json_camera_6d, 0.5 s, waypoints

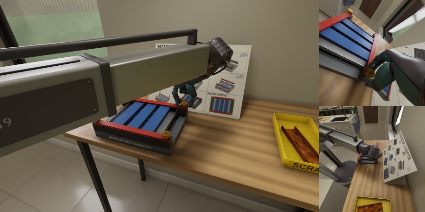R 96 -12 685, 8 86 50, -82 -23 52, 33, tips 15 24 122, 24 71 123, 6 71 123, -8 32 78, -18 32 70. Base. Camera 425, -6 -86 -50
{"arm": {"position": [0.096, -0.012, 0.685], "rotation": [-0.563, 0.453, -0.691, -0.823, -0.230, 0.519], "gripper": 0.033, "thumb": [0.015, 0.024, 0.122], "index": [0.024, 0.071, 0.123], "middle": [0.006, 0.071, 0.123], "ring": [-0.008, 0.032, 0.078], "little": [-0.018, 0.032, 0.070]}, "base": [0.000, 0.000, 0.000]}

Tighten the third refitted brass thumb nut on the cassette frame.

{"arm": {"position": [0.097, -0.013, 0.687], "rotation": [-0.056, 0.503, -0.862, -0.996, 0.034, 0.085], "gripper": 0.021, "thumb": [0.015, 0.029, 0.122], "index": [0.024, 0.063, 0.123], "middle": [0.006, 0.064, 0.123], "ring": [-0.008, 0.031, 0.078], "little": [-0.018, 0.033, 0.071]}, "base": [0.000, 0.000, 0.000]}
